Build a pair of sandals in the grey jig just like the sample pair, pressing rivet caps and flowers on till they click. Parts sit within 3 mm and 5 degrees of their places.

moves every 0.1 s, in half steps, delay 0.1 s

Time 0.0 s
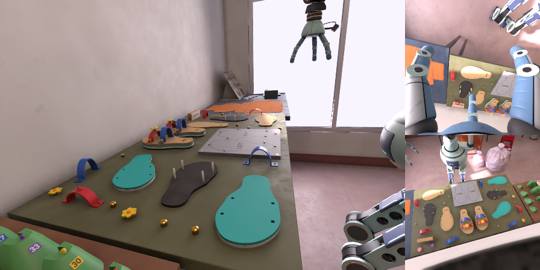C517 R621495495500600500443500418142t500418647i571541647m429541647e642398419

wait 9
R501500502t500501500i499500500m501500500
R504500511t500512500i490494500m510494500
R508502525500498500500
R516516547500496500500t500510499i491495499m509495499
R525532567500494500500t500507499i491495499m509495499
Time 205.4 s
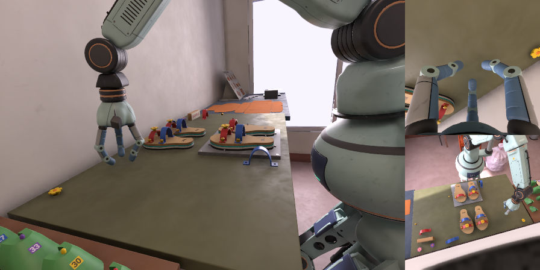C517 R436550373492600502401492513041t500472646i525514647m475514647e510440373

R403514432499512504500
R413514437500510506500
R425512447500508506500
R445508464
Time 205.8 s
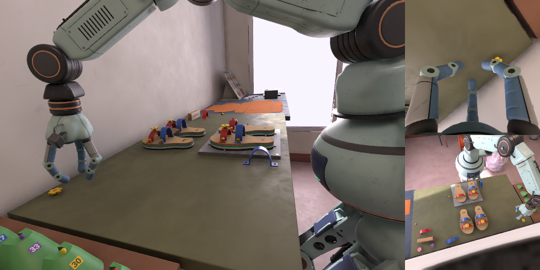C517 R416552358489599503403489522041t500472646i525514647m475514647e501460365

R468508479499502503500
R484504491499502503500
hold
hold
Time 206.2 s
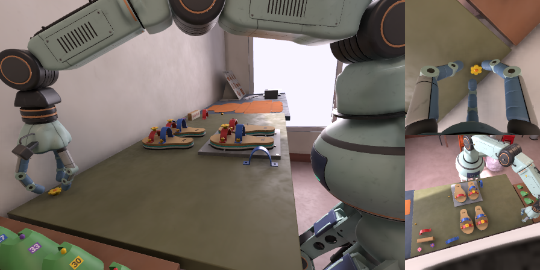C517 R409554354488599503404488524041t500472646i525514647m475514647e500468363

hold
R499500503
R498502507
R498504511
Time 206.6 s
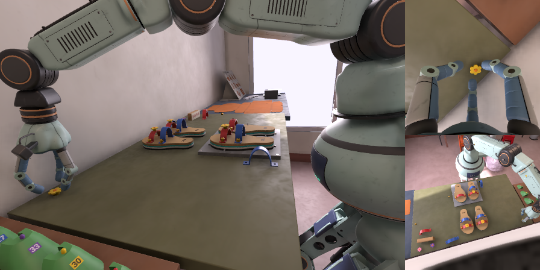C517 R409554355488599503404488523041t500472646i525514647m475514647e500468363

R499504509
R499504504500498500500
R501504502
R500508500
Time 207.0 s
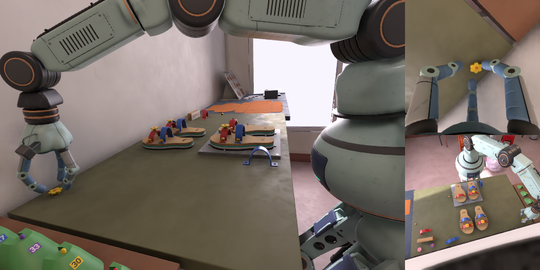C517 R409555356488599503403488523041t500472646i525514647m475514647e499469364

R500508500
R500510500
R500510500
R500510500
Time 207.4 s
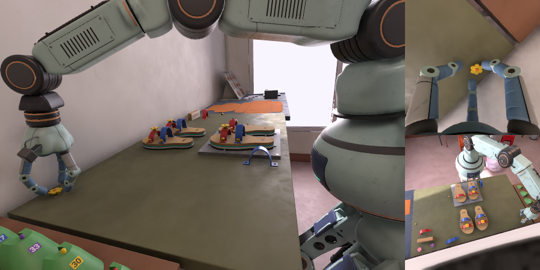C517 R409556356488599503403488523041t500472646i525514647m475514647e499470364

R500510500
R500510500
R499508498
hold
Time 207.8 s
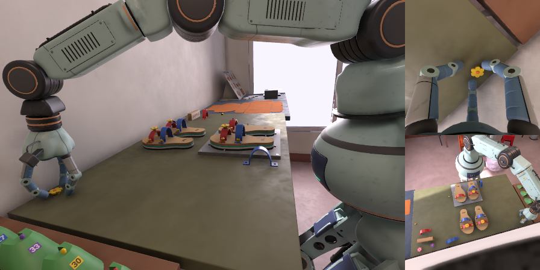C517 R409558356488599503403488523041t500472646i525514647m475514647e499471364

R500500500t500500501
hold
hold
hold
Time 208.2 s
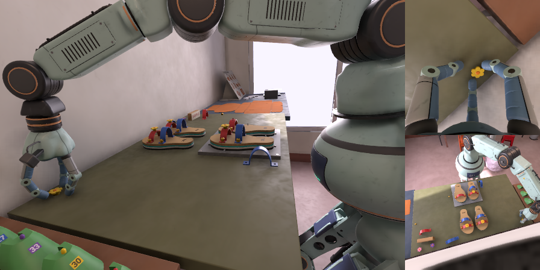C517 R409558356488599503403488523040t500473647i525514647m475514647e499471364

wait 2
Rt500505500i495497499m504497500
hold
Rt500505500i495497500m504497500
Rt500502499i497498499m503498499
Rt500503498i496497498m505498498
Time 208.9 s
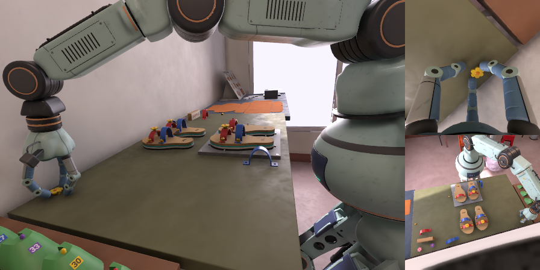C517 R409558356488599503403488523030t500478647i520512647m479512647e499471364

Rt500501500i499500500m502499500
Rt500499501
Ri499501501
Rm502500500
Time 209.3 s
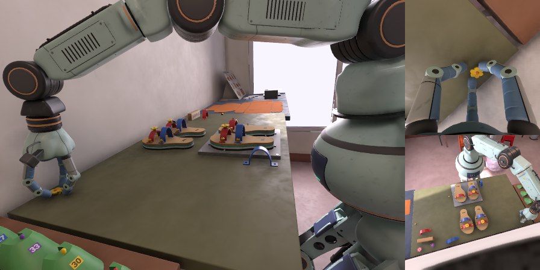C517 R409558356488599503403488523029t500478646i520511647m480511647e499471364

Ri498500500
Rm503500500
R502500499
R508500497i498500499m503500499
R513502495i497500499
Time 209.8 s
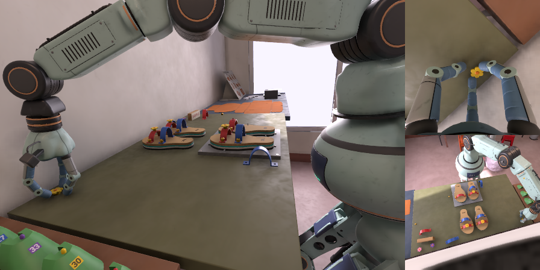C517 R409558356488599503403487523029t500478647i520511647m480511647e499469364

R520500495
R521500495
R520500495i497499499
R514500497
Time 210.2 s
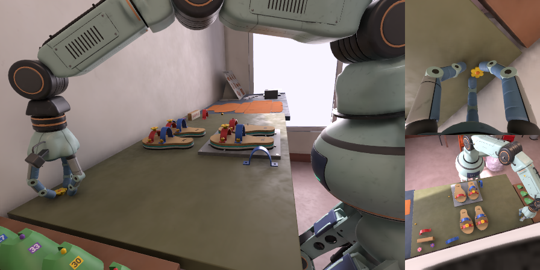C517 R414558355488599503403487523029t500478647i520512647m480511647e501462363

Rm503499499
hold
Ri496499499
hold
Rt500494500i502502499m497503499
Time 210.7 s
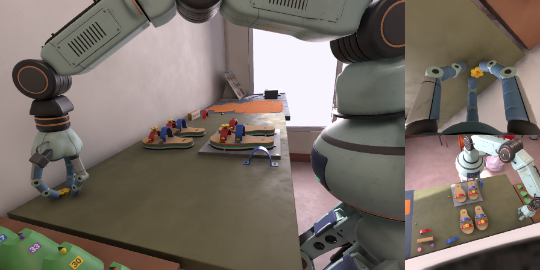C517 R415558355488599503403488523029t500478647i520511647m480511647e501461363

R500498500i503503499
R500496500i504503499m496504499
R500494500m497502500
R500490500i502501501m498500501
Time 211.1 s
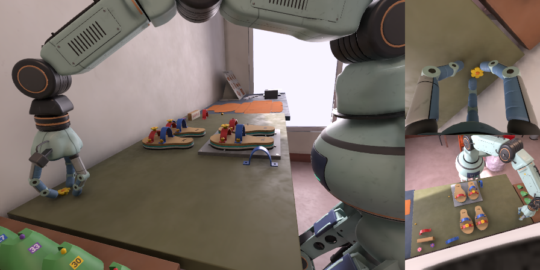C517 R415558355488599503403488523038t500472647i522514646m477514646e501461363

R500484500
R500484500
R500486500
R500490500
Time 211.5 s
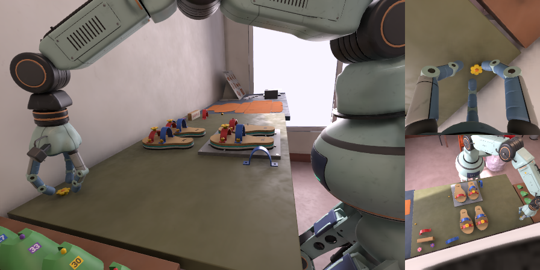C517 R415555355488599503403488523040t500472647i524515647m476514647e502460364

hold
hold
hold
R496500499499514496500t500501500i500499500
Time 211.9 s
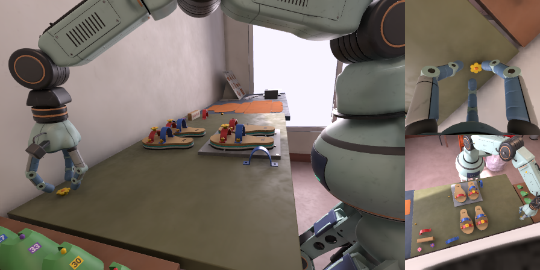C517 R415554355488599503403488523040t500472647i524515647m476514647e502459364

R492500501496530493500
R488502502494550489500
R487504505494564487500
R491506503494554489500
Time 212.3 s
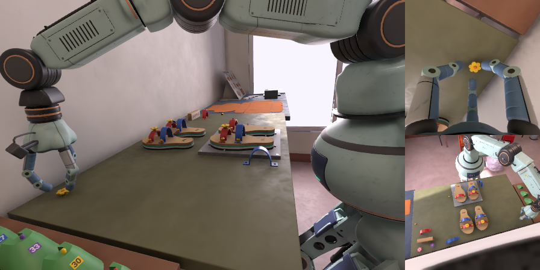C517 R413554355495600502413495550039t500473647i524514647m476514647e500466363

R494506502497536492500
R496502499499520496500
hold
R500500500
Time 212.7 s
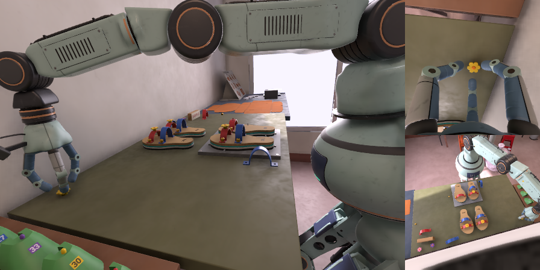C517 R412555355500600500428500569039t500473647i524514647m476514647e498482363

hold
hold
hold
R499504503500496500500
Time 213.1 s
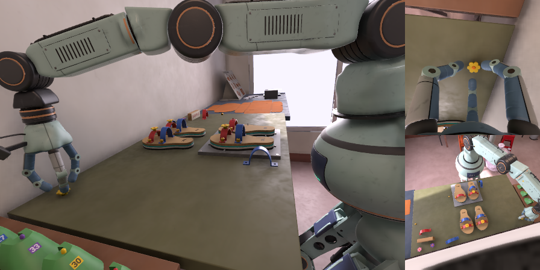C517 R412555355500600500428500569039t500473647i524514647m476514647e498481363

R497508503500492500500
R497510503
R498510501
R500510500
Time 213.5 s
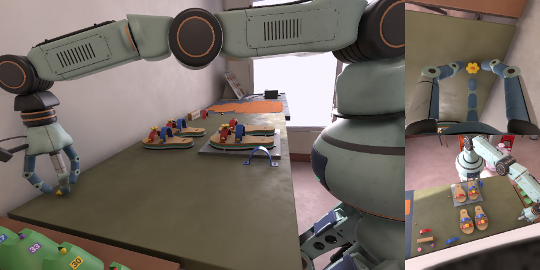C517 R411557356500600500425500566039t500473647i524514647m476514647e498486363

R500510500
R500508500
R500510500
R500510500e497526499
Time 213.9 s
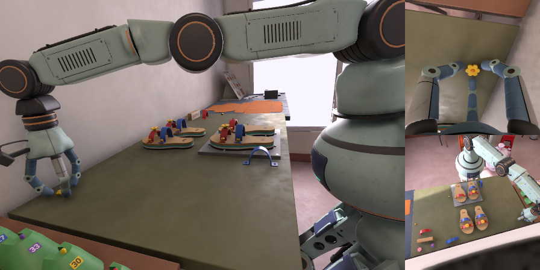C517 R411559356500600500425500566039t500473647i524514647m476514647e498487363

R500508500e497528499
R500500500e500498500
Rm501500500
hold
